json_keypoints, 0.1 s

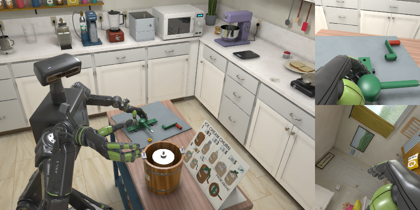R 407 -436 1455, 95 26 15, 27 -96 -4, 96, tips 15 -12 123, 21 106 124, 4 106 125, -13 107 122, -28 104 102. L 360 449 852, 45 -46 -77, -71 -70 1, 55, tips 15 -12 125, 21 -81 125, 4 -81 125, -13 -83 122, -27 -84 110. Base. Camera 489 -1047 1946, -1 84 -54, 100 3 1
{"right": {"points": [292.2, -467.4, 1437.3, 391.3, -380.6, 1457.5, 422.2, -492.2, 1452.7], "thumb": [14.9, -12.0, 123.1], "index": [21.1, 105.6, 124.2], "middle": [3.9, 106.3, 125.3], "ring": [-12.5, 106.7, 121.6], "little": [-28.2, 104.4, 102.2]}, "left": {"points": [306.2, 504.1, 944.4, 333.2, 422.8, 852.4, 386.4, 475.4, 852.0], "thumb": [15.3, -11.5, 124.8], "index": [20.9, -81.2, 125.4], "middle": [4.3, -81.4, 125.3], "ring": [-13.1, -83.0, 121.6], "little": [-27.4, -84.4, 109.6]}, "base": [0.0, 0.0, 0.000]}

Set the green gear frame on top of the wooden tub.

{"left": {"points": [306.3, 503.9, 944.4, 342.0, 431.2, 852.4, 377.8, 466.5, 852.1], "thumb": [15.3, -21.5, 124.8], "index": [20.9, -69.2, 125.4], "middle": [4.3, -69.4, 125.3], "ring": [-12.1, -71.0, 121.6], "little": [-27.4, -74.4, 109.6]}}
